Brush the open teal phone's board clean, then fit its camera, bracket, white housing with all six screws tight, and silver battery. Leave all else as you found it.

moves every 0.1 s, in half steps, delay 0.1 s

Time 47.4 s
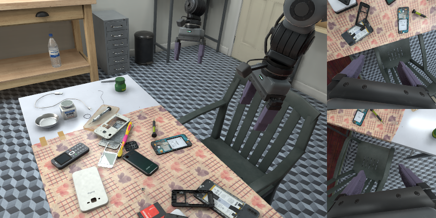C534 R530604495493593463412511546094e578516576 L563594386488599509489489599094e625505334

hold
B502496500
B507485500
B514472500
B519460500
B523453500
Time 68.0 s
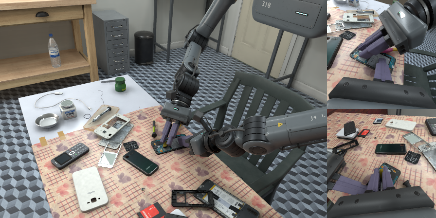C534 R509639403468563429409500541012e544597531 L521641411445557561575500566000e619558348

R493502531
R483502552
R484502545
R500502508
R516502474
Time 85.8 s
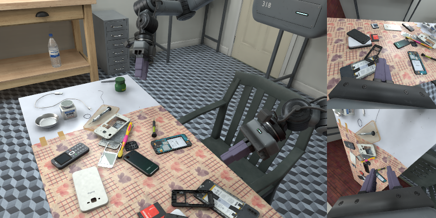C534 R483614469496581442551552569032e525566571 L550618365421558480476500597000e660540339

R486516508524558453500e442452472 L545488466
R487520507528562454500e441458457 L529492478500502500500
R487522504528566457500e446460454 L512496486500502500500
R489524502528570463500e452464454 L503498494
R487524507529570473500e458464457
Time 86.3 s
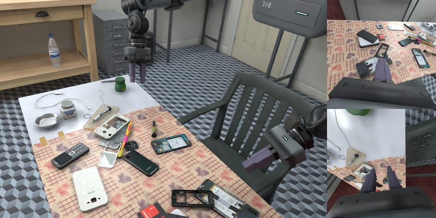C534 R479620471504593463595508529032e510554561 L557616360420557482479500598000e670534340

R487524507529570481500e463464458
R488528505530572488500e465464451
R487530504531574493500e465466442
R488526505529570493500e468470439
R491522505524560494500e474472442
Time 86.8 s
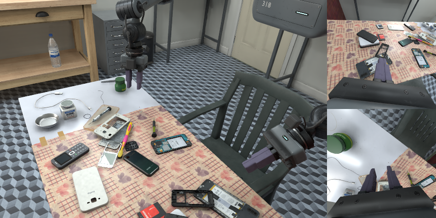C534 R476626472499599487595497468032e502547550 L557616360420557482479500598000e669534340

R494516505519544496500e482476454
R497510503511530498500e487482466
R499506501507514499500
R499502501503504500500
L500500500
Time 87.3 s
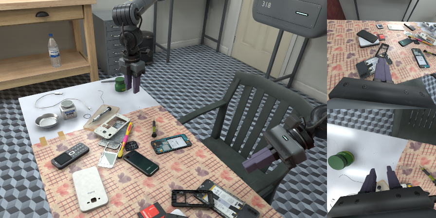C534 R474630473500600500580500440032e498541539 L557616360420557482479500598000e670534340

hold
R501500499
R506502492
R513508482e496496484
R521516467e493488471
R528520454e492488459
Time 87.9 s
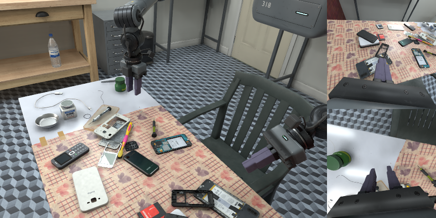C534 R477631469500600500580500440032e497540535 L557616360420557482479500598000e670534340

R534524446e493494449
R534524446e496498446
R525518460e499500460
R515510475
R507504490
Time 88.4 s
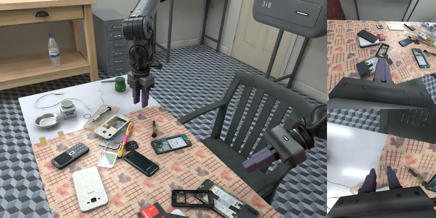C534 R485637457500600500580500440032e496540524 L557616360420557482479500598000e669534340

R501502499
hold
R500500500
hold
R496500496493500504500
R491500487484498509500
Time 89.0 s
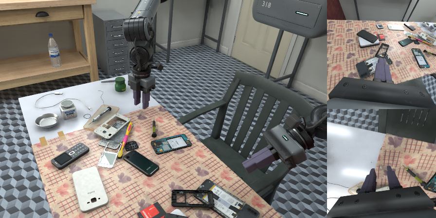C534 R484637456499600498580500440032e496540525 L557616360420557482479500598000e670534340

R481502477472498520500
R476500465461498528500
R474498461455498531500
R473496459452498534500
R472494461452498534500e520518566
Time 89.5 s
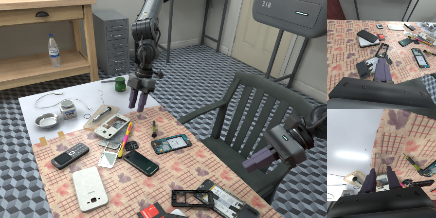C534 R478637447475590464582500442032e499544542 L557616360420557482479500598000e670534340

R473492465455498531500
R480490475465500524500
R488494487478500515500
R493498493488500508500
hold
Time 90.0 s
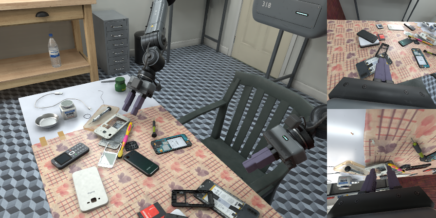C534 R473635442460571442582500443032e503548550 L557616360420557482479500598000e670534340

hold
hold
R503494503507484510500
R505488506515468522500
R505486509520460530500
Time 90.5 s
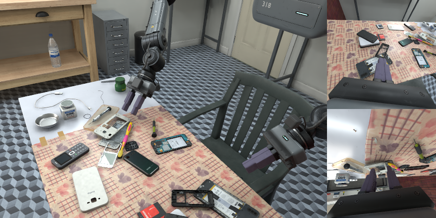C534 R474634442461571441588510453032e503547551 L557616360420557482479500598000e670535340

R505488509523454536500
R508488509524448540500e493472504
R510488510527442543500
R507490513528438548500
R509494513529436552500
